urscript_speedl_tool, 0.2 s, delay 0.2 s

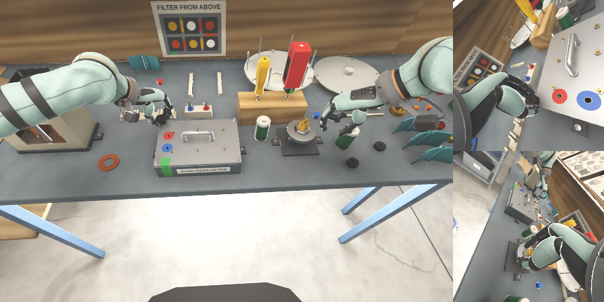R 237 366 327, 0 100 0, -91 0 41, 13, tips 13 22 104, 13 58 106, 6 37 62. L -170 427 416, 0 100 0, -59 0 -81, 21, tips 13 -24 104, 20 -57 105, 6 -57 105. Base. Head -3 46. Camera 1349, 1 81 59, 100 -1 0

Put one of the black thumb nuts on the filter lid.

speedl(in_tool([-0.001, -0.002, 0.001, 0.00, 0.00, 0.00]), a=5) # right
rq_move(213) # right
set_thumb([0.000, 0.000, 0.000]) # right
set_index([0.000, 0.000, 0.000]) # right
set_middle([0.000, 0.000, 0.000]) # right
speedl(in_tool([0.002, -0.001, 0.000, 0.00, 0.00, 0.00]), a=5) # left
rq_move(171) # left
set_thumb([-0.001, 0.013, 0.001]) # left
set_index([0.000, -0.011, 0.001]) # left
set_middle([0.000, -0.010, 0.001]) # left
set_base([0.000, 0.000, 0.00])
set_head([0.00, 0.00])
